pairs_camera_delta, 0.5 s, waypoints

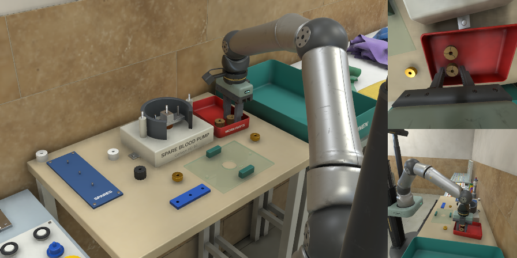R 111 -34 1390, -1 86 52, -57 -43 70, 38. Camera 710, 1 -86 -52

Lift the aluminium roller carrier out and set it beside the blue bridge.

position x=+0 y=-28 z=-17
